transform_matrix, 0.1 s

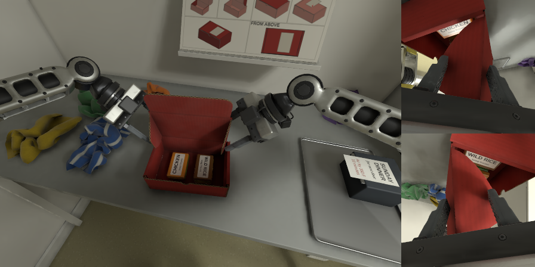R 433 -31 996, -4 70 -71, -87 -37 -32, 60. L 439 163 995, -10 -69 -72, 84 -45 31, 61. Base. Head 5 49. Camera 118 7 1358, 66 6 -75, 9 -100 0
right matrix: 0.489 -0.872 -0.037 0.433 -0.610 -0.372 0.700 -0.031 -0.624 -0.319 -0.714 0.996; gripper: 0.060
left matrix: 0.537 0.838 -0.100 0.439 0.568 -0.446 -0.692 0.163 -0.624 0.315 -0.715 0.995; gripper: 0.061
base: 0.000 0.000 0.000
head: 0.092 0.850

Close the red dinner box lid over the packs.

right matrix: 0.580 -0.811 0.076 0.419 -0.612 -0.373 0.698 -0.034 -0.537 -0.451 -0.713 0.976
left matrix: 0.631 0.776 0.002 0.425 0.545 -0.442 -0.712 0.167 -0.552 0.451 -0.702 0.975; gripper: 0.060
base: 0.000 0.000 0.001
head: 0.090 0.850
